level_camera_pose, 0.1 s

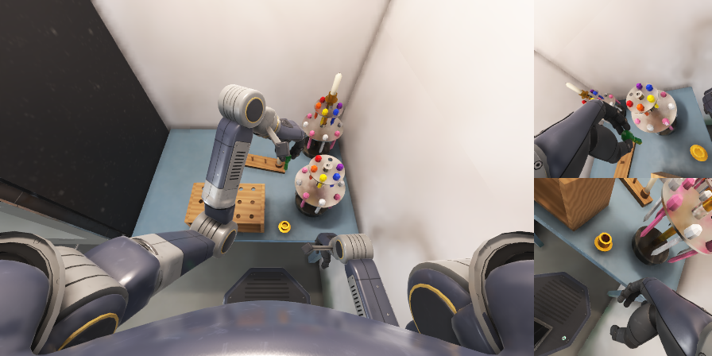R 190 722 113, -1 91 -42, 0 42 91, 41, tips 15 19 124, 24 75 126, 7 74 125, -10 40 66, -22 39 60. L 60 448 345, 0 100 0, -86 0 -51, 14, tips 15 -32 124, 23 -61 125, 7 -61 125, -10 -42 57, -22 -41 52. Base. Head 0 59. Camera 785, 0 86 52, 100 0 0
R547680278499591458500542591041t500500500i500500500m500500500r500500500l500500500 L515612336500600500414500449014t500500500i500500500m500500500r500500500l500500500 B500500500 E500500

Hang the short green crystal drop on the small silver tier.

Rt500499500r500500499l501500499 L530606340501600500414501449001t501488497i499506498m499507497l500499499
